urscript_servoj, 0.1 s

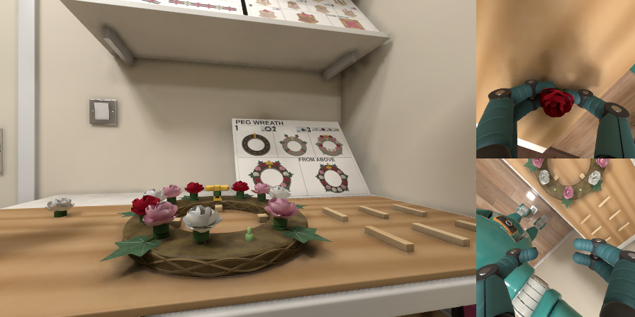R joints 158 74 -75 115 142 -106 129, 300 -143 1169, -1 1 -100, 70 -71 -1, 49, tips 0 -33 130, 12 32 131, -12 32 131. L joints 122 98 -98 128 -81 76 -98, 401 307 869, 0 0 -100, -88 -48 0, 10, tips 0 17 128, 12 -9 129, -12 -10 130. Torso joints 384. Base. Head -9 0. Camera 184 -15 981, 99 -16 0, -16 -99 0
servoj([2.7610, 1.2997, -1.3045, 2.0026, 2.4738, -1.8474, 2.2564]) # right
rq_move(157) # right
set_thumb([0.000, -0.033, 0.130]) # right
set_index([0.012, 0.032, 0.131]) # right
set_middle([-0.012, 0.032, 0.131]) # right
servoj([2.1289, 1.7152, -1.7133, 2.2421, -1.4127, 1.3199, -1.7059]) # left
rq_move(235) # left
set_thumb([0.000, 0.017, 0.128]) # left
set_index([0.012, -0.009, 0.129]) # left
set_middle([-0.012, -0.010, 0.130]) # left
set_torso([0.384])
set_base([0.000, 0.000, 0.0000])
set_head([-0.1636, -0.0008])

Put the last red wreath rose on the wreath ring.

servoj([2.7605, 1.3005, -1.3045, 2.0039, 2.4739, -1.8468, 2.2565]) # right
rq_move(156) # right
set_thumb([0.000, -0.034, 0.130]) # right
set_middle([-0.012, 0.033, 0.132]) # right
servoj([2.1853, 1.7238, -1.7256, 2.2390, -1.3783, 1.3515, -1.7136]) # left
rq_move(255) # left
set_thumb([0.000, 0.014, 0.127]) # left
set_index([0.012, -0.006, 0.128]) # left
set_middle([-0.012, -0.005, 0.129]) # left
